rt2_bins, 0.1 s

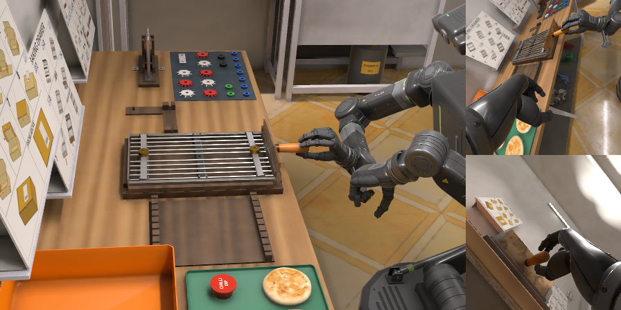R 523 -48 877, 100 0 0, 0 33 94, 30, tips 14 24 124, 24 69 126, 6 69 125, -10 40 66, -21 39 59. L 470 342 971, 0 0 -100, -64 77 0, 21, tips 15 -21 124, 15 -72 126, 6 -44 74, -10 -40 66, -21 -39 60. Base. Camera 930 1404 1803, -12 -83 -54, -99 11 5

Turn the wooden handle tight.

0 128 128 128 90 128 129 174 128 128 128 128 128 128 128 128 128 128 128 128 128 128 128 128 128 128 128 128 128 197 128 128 128 128 128 128 128 128 128 128 128 128 128 128 128 128 128 128
